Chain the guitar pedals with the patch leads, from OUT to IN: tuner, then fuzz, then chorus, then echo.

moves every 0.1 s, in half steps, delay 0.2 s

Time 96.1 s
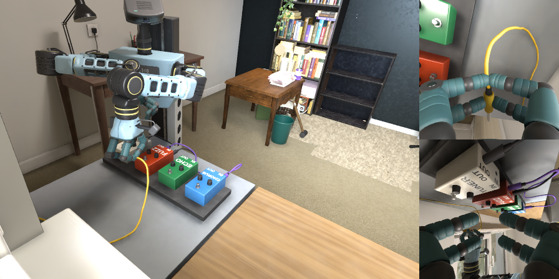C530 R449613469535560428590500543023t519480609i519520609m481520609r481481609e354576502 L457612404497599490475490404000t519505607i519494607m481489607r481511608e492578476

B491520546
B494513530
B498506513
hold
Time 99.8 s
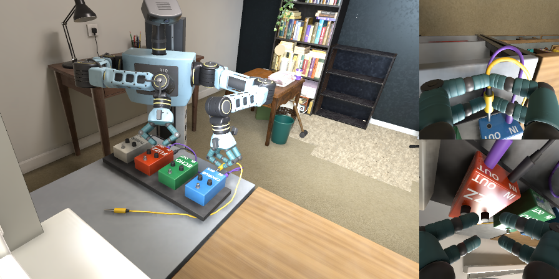C530 R459626441500584446600500499023t519480609i519520609m481520609r481481609e386581493 L517641439519596479578472444000t519505607i519495607m481489607r481511608e553593511

R498536503 L478500475
R499526502 L476500471
L475500466
L472502460
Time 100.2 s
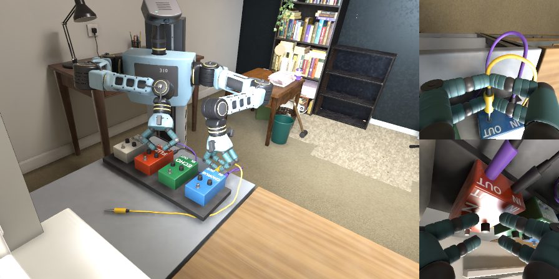C530 R459629441500584445600500499022t518481608i519519608m481520609r481481609e386583492 L514641435519596479579472445000t519505607i519495607m481489607r481511608e550593507

Rt500499502 L468502455
Rt500499503i500501503 L472502463
hold
hold
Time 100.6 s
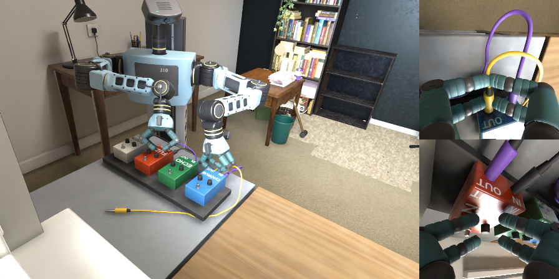C530 R459629441499584446600500499022t518481607i519519607m481520609r481481609e386583492 L510641430519596479579473445000t519505607i519495607m481489607r481511608e545593502

Rt500498503i500501504
hold
Rt500498503
Rt500498503i500502504
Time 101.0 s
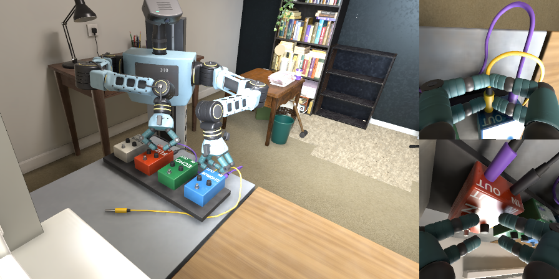C530 R460629441500584446600500499022t518481608i519519608m481520609r481481609e386583492 L510641429519596478579472445000t519505607i519495607m481489607r481511608e545594502

R497520500t501498504 L493502495
R497518500 L498502503
R499512502i500503504 L501500508
R499506502t499497504 L504498512
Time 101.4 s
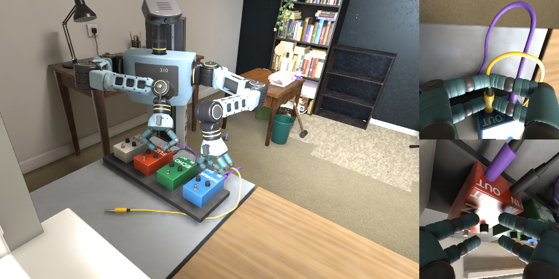C530 R459629441500584446600500499021t520482608i519519609m481520609r481481609e386583492 L509641429518596478579472445000t519505607i519495607m481489607r481511608e544593501

R500504503
Rt499496504 L505498511
hold
Ri500504503
